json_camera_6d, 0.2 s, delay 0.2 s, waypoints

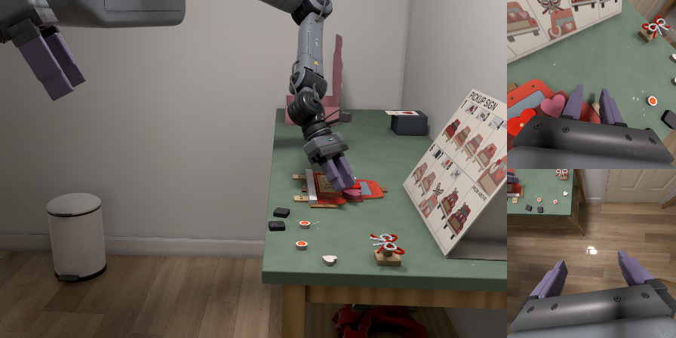R -249 -115 684, 43 84 33, 16 28 -95, 94. L 215 35 1218, 42 88 -23, -75 19 -64, 32. Camera 456, 0 -95 -30
{"right": {"position": [-0.249, -0.115, 0.684], "rotation": [0.888, -0.459, 0.016, 0.162, 0.282, -0.946], "gripper": 0.094}, "left": {"position": [0.215, 0.035, 1.218], "rotation": [0.514, -0.438, -0.738, -0.747, 0.194, -0.636], "gripper": 0.032}}

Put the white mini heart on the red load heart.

{"right": {"position": [-0.249, -0.115, 0.684], "rotation": [0.890, -0.456, 0.004, 0.150, 0.283, -0.947], "gripper": 0.094}, "left": {"position": [0.190, 0.064, 1.123], "rotation": [0.413, -0.421, -0.808, -0.845, 0.153, -0.512], "gripper": 0.035}}
